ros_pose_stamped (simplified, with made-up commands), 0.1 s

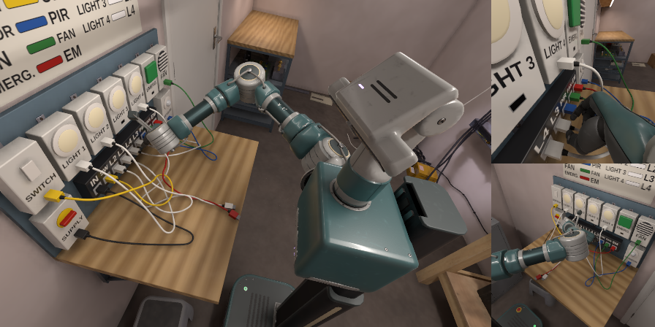R 657 -279 134, 64 -2 -77, -1 -100 1, 9, tips 12 33 123, 15 68 126, 7 45 63, -10 43 56, -22 42 51. Base. Camera 253 312 738, 3 -71 -71, -97 -19 15
pose: {position: {x: 0.6570, y: -0.2789, z: 0.1339}, orientation: {x: 0.941, y: -0.005, z: 0.338, w: 0.008}}
gripper: {position: 0.0093}
thumb: {thumb_x: 0.0119, thumb_y: 0.0325, thumb_z: 0.1225}
index: {index_x: 0.0146, index_y: 0.0684, index_z: 0.1265}
middle: {middle_x: 0.0066, middle_y: 0.0452, middle_z: 0.0629}
ring: {ring_x: -0.0100, ring_y: 0.0429, ring_z: 0.0558}
little: {little_x: -0.0218, little_y: 0.0417, little_z: 0.0509}
base: {forward: 0.0000, left: 0.0000, turn_left: 0.000}

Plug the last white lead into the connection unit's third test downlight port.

pose: {position: {x: 0.6127, y: -0.2774, z: 0.1568}, orientation: {x: 0.939, y: -0.070, z: 0.335, w: 0.028}}
gripper: {position: 0.0160}
thumb: {thumb_x: 0.0129, thumb_y: 0.0269, thumb_z: 0.1231}
index: {index_x: 0.0146, index_y: 0.0714, index_z: 0.1261}
middle: {middle_x: 0.0066, middle_y: 0.0457, middle_z: 0.0659}
ring: {ring_x: -0.0100, ring_y: 0.0419, ring_z: 0.0573}
little: {little_x: -0.0218, little_y: 0.0407, little_z: 0.0518}
base: {forward: -0.0001, left: 0.0000, turn_left: 0.000}
